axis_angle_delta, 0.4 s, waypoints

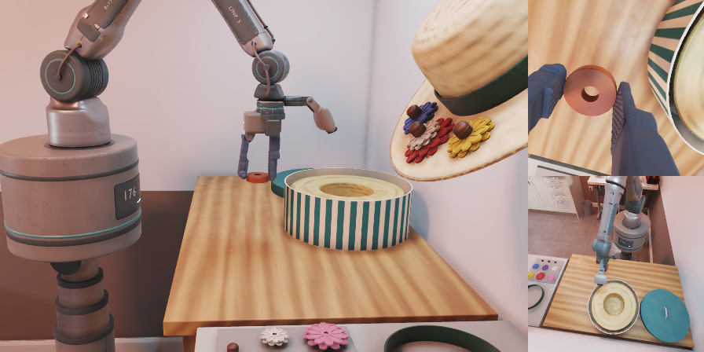R 533 -37 167, 0 -1 -100, 94 33 -1, 53. Base. Camera 734 -1193 467, -17 95 -25, 98 18 1

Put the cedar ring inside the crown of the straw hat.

position: 9.1 8.3 -0.1; rotation: 0.02 0.00 1.00 26.1; gripper: 4.2
base: 0.0 0.0 0.0
